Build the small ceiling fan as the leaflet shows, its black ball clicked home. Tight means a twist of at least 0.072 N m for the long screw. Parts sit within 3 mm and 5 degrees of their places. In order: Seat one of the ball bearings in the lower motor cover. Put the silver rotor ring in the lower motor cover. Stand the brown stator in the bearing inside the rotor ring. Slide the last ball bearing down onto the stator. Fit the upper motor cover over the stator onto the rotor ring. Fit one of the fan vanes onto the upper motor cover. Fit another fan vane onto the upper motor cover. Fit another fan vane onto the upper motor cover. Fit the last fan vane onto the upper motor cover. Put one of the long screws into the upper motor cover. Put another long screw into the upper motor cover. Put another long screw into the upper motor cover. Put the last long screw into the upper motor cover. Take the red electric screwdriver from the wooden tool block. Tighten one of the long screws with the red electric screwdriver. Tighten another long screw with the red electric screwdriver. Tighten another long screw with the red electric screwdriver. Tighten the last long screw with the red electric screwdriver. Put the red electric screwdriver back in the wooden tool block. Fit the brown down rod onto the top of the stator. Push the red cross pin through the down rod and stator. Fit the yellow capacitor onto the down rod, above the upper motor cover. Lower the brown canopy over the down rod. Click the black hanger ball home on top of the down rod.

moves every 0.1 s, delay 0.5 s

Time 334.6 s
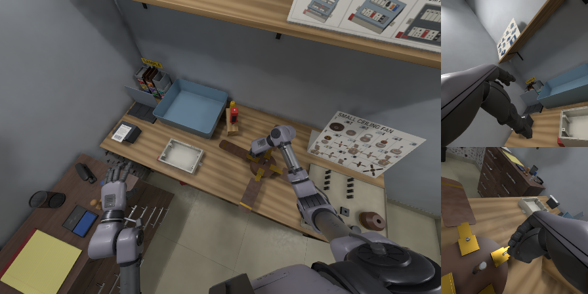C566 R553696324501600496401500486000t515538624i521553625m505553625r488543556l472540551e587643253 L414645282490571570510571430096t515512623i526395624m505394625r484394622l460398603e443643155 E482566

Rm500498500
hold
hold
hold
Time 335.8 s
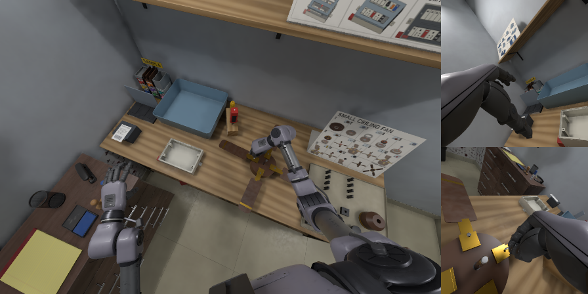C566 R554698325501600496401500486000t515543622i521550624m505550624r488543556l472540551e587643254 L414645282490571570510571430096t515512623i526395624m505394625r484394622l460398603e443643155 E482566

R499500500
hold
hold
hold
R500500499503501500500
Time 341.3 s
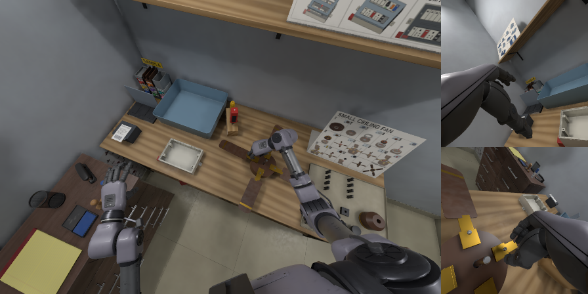C566 R554697324502600506401502486040t515519626i523576627m505573626r489539569l473537561e589644249 L414645282490571570510571430096t515512623i526395624m505394625r484394622l460398603e443643155 E482566

Rl499507497
Rt500503501i500498501r500503499l500502499
R500492500t500509502i499493501m500496500r500495499l501497502
R500481500t500513502i499490501m500493500r501491500l501494503
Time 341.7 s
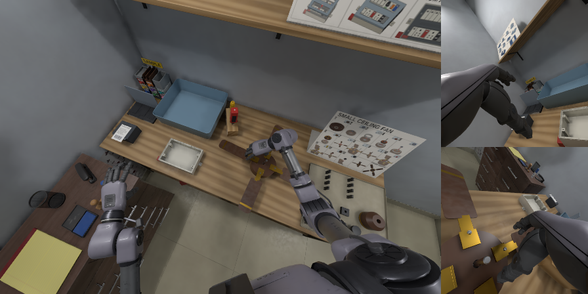C566 R554697324502600506401502486096t515489623i526605625m505602626r485593624l464585610e589644249 L414645282490571570510571430096t515512623i526395624m505394625r484394622l460398603e443643155 E482566

R501469500t500514501i499489500m500490500r501490500l502493503
R501458500t500511500i499490500m500489500r501489500l502492503
R499451502t500509500i499490500m500489500r501489500l502491503
R498450505499502501500t500503500i500495500m500489500r500495500l502492502
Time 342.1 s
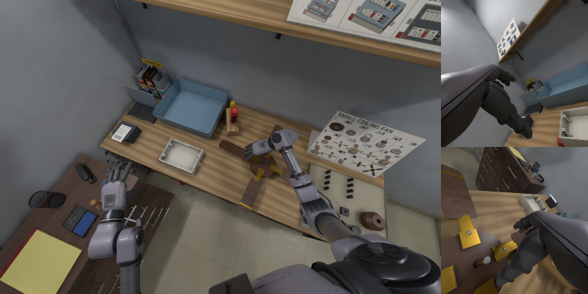C566 R554697324502600506401502486096t515488623i526605624m505606625r484605622l461601604e589644249 L414645282490571570510571430096t515512623i526395624m505394625r484394622l460398603e443643155 E482566

R495452510499507501500t500503500i500496500m500495500r500496500l501495501
R493459515499512501500m500495500r500497500
R489469520500516501500t500503500m500501500
R488484522500517501500t500499500m500498500r500499500
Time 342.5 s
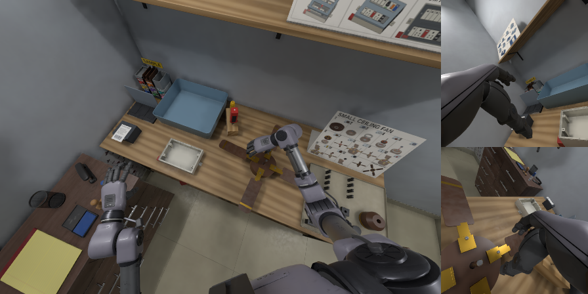C566 R554684324502600506401503486075t515504625i525592626m505596625r485593622l462592608e594642250 L414645282491571570510571430096t515512623i526395624m505394625r484394622l460398603e443643155 E482566

R486494522499518501500t500500499
R487499523499518501500t500504500i500497500m500497500
R487500523500518500500t500500499i500499500m500499500
R488500522500518500500t499500500
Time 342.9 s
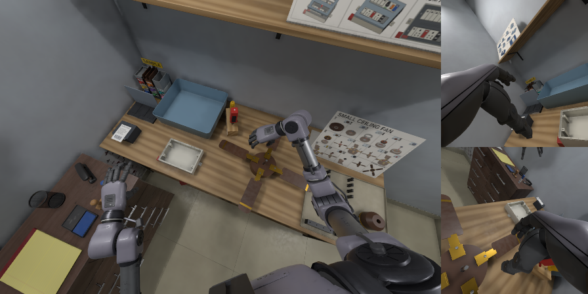C566 R552664328501600505400502496063t515508625i524585626m505587625r486586622l464585610e598638256 L414645282491571570510571430096t515512623i526395624m505394625r484394622l460398603e443643155 E482566

R487500523500518500500t500499500i500501500
R488500522501518500500
R488500523501518500500
R488501522500518500500
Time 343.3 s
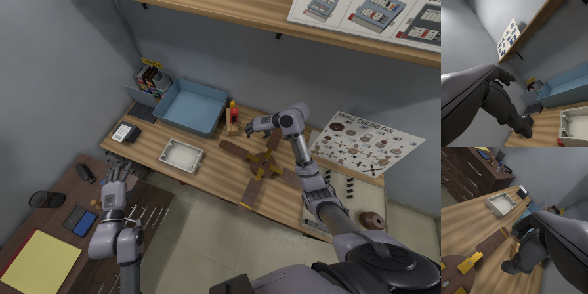C566 R547660338501600504403500522060t515509624i524584626m505585626r486585622l464585610e589639261 L414645282490571570510571430096t515512623i526395624m505394625r484394622l460398603e443643155 E482566

R487500523500518500500
R487500523500518500500
R488501522500518500500
R488501522501518500500
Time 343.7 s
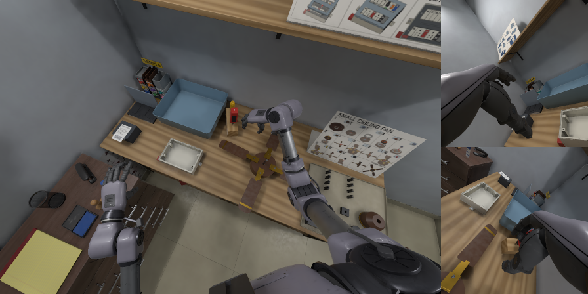C566 R542660348502600503412500548060t515510624i524584626m505584626r486585622l464585610e577641264 L414645282490571570510571430096t515512623i526395624m505394625r484394622l460398603e443643155 E482566

R488500522501518500500
R488500523500518500500
R488501523500518500500
R487501523500518500500
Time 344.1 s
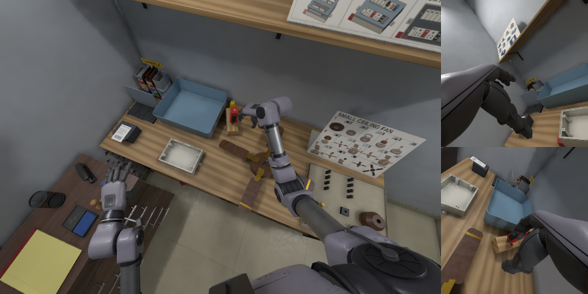C566 R536659358501600501428500570059t515510624i524584626m505584626r486585622l464585610e565639267 L414645282490571570510571430096t515512623i526395624m505394625r484394622l460398603e443643155 E482566

R488501522500517500500
R488501523501518500500
R488503522501518500500
R488507521500517500500
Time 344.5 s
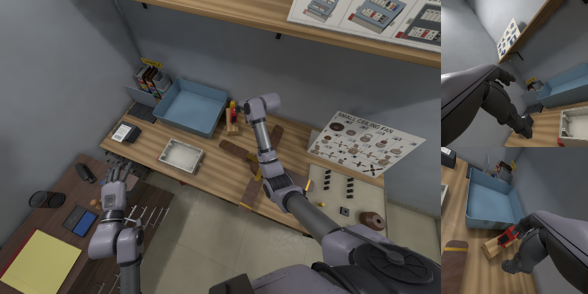C566 R531660367501600500450500586059t515510624i524584626m505584626r486585622l464585610e554636271 L414645282490571570510571430096t515512623i526395624m505394625r484394622l460398603e443643155 E482566

R490511517500513500500
R494516512500509500500
R497514505
R499508501501502499500
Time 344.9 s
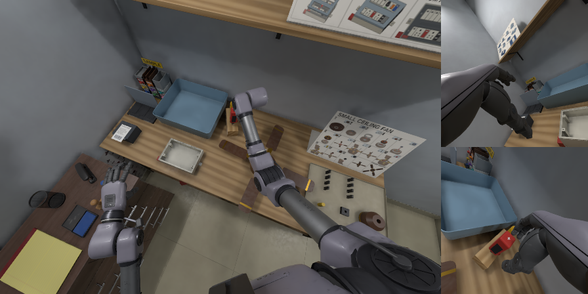C566 R526660377500600500474500597059t515510624i524584626m505584626r486585622l464585610e545630277 L414645282490571570510571430096t515512623i526395624m505394625r484394622l460398603e443643155 E482566

hold
hold
hold
hold
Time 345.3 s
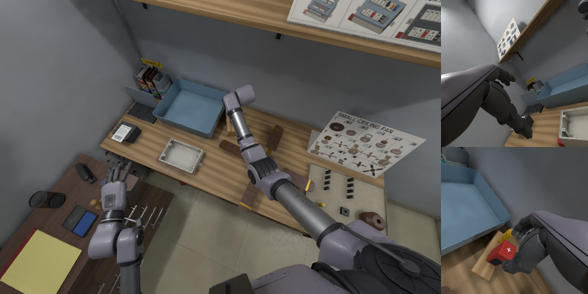C566 R518668385499600499494501600059t515510624i524584626m505584626r486585622l464585610e536628282 L410649282490571570510571430096t515512623i526395624m505394625r484394622l460398603e439647155 E482566

R500510500
R501522500
R501530499
R500532500
R500528500
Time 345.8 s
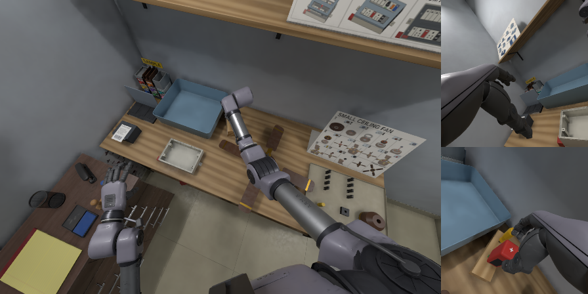C566 R522666385500600500496500600059t515510624i524584626m505584626r486585622l464585610e539624281 L414645282490571570510571430096t515512623i526395624m505394625r484394622l460398603e443643155 E482566

R500522500
R500512500
hold
R500500500
